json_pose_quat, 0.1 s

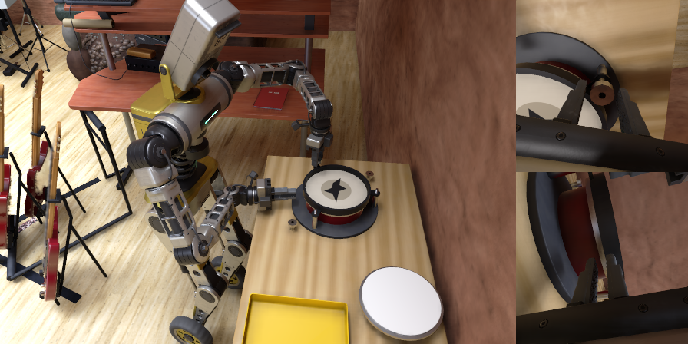R 342 92 67, 90 44 0, 0 0 100, 13. L 375 247 114, 0 0 -100, 8 100 0, 40. Base. Camera 691 -867 1060, -34 67 -66, 91 42 -3
{"right": {"position": [0.342, 0.092, 0.067], "rotation": [0.375, 0.373, 0.600, 0.600], "gripper": 0.013}, "left": {"position": [0.375, 0.247, 0.114], "rotation": [0.001, -0.040, -0.999, -0.001], "gripper": 0.040}, "base": [0.000, 0.000, 0.000]}

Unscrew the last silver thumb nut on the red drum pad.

{"left": {"rotation": [0.001, -0.270, -0.963, -0.001]}}
